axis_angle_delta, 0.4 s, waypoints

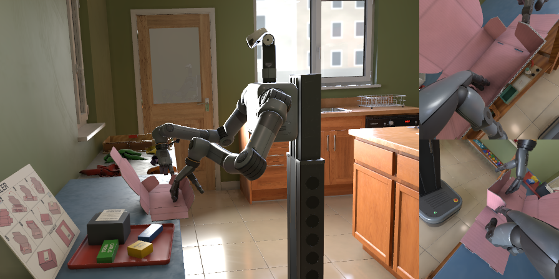R 516 -229 847, 2 -22 -98, -12 97 -22, 0, tips 36 81 87, 33 142 97, 6 41 65, -13 37 59. L 426 54 833, -24 5 -97, -96 16 24, 96, tips 17 13 122, 29 -107 123, 6 -107 124, -18 -107 121. Base. Camera 485 1763 1351, -9 -98 -16, -99 10 -4

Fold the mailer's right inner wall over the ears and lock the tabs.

right position: -3.5 -4.5 -1.0; rotation: 0.19 -0.02 -0.98 11.7; thumb: 0.0 0.0 -0.1; index: 0.0 0.0 0.1; middle: 0.0 0.0 0.0; ring: 0.0 0.0 0.1
left position: -0.1 0.1 -1.0; rotation: 0.04 0.99 -0.16 2.3; thumb: 0.0 0.0 0.0; index: 0.0 0.0 0.0; middle: 0.0 -1.3 -0.2; ring: 0.0 0.1 0.0
base: 0.0 0.0 0.0
